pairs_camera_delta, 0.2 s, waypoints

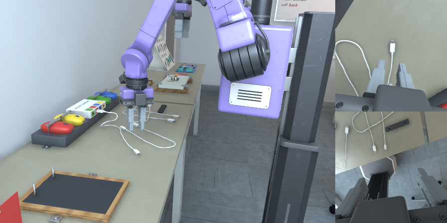R 60 -316 1213, -5 95 30, 31 -27 91, 94. L -100 44 919, -5 95 31, -92 8 -39, 25. Base. Camera 413, 4 -95 -30

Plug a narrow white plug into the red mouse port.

R: position x=+0 y=+0 z=+0 | L: position x=+10 y=+11 z=-17 rotation rx=-0.1 ry=-9.4 rz=-3.5 | base forward=+0 left=+0 turn_left=+0.0
